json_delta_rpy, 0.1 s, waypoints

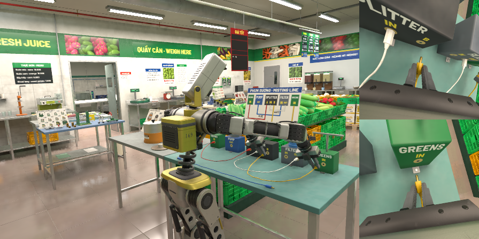R 574 -409 55, 44 -26 -86, 2 -95 30, 14. L 566 -79 61, 43 -30 -85, 3 -94 34, 15. Base. Camera -796 -972 552, 60 79 -15, 79 -61 -5

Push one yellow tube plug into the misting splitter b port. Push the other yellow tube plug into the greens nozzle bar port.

{"right": {"position": {"x": 3.2, "y": -1.5, "z": 0.4}, "rotation": {"roll": 0.0, "pitch": -0.1, "yaw": -0.4}, "grip": 0.00}, "left": {"position": {"x": 3.1, "y": 1.6, "z": -0.4}, "rotation": {"roll": 0.4, "pitch": 0.0, "yaw": 0.2}, "grip": 0.00}, "base": {"forward": -0.3, "left": 0.0, "turn_left": 0.0}}
